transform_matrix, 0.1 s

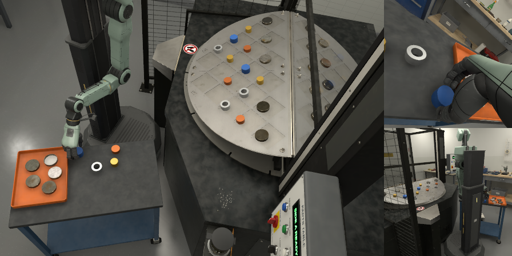R 62 -488 759, 0 0 -100, 22 -98 0, 56, tips 19 18 148, 31 93 150, 8 94 150, -13 49 80. Base. Camera 842 -1142 2292, -15 56 -81, 92 39 9
matrix: 0.975 0.222 0.000 0.062 0.222 -0.975 0.002 -0.488 0.000 -0.002 -1.000 0.759; gripper: 0.056; thumb: 0.019 0.018 0.148; index: 0.031 0.093 0.150; middle: 0.008 0.094 0.150; ring: -0.013 0.049 0.080
base: 0.000 0.000 0.000

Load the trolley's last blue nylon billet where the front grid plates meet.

matrix: 0.975 0.221 -0.001 0.063 0.221 -0.975 -0.002 -0.487 -0.002 0.001 -1.000 0.748; gripper: 0.049; thumb: 0.019 0.022 0.148; index: 0.031 0.088 0.150; middle: 0.008 0.089 0.150; ring: -0.013 0.049 0.079
